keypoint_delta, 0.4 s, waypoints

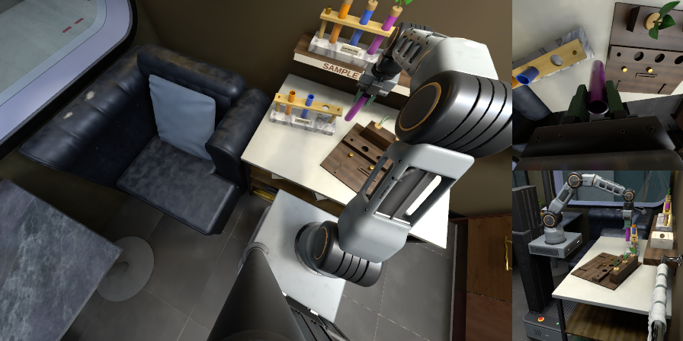R 379 469 460, 0 100 -1, 89 0 -46, 28. Base. Camera 701, 0 93 37, 100 0 0

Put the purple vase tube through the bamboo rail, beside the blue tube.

R429500563500499492498499511
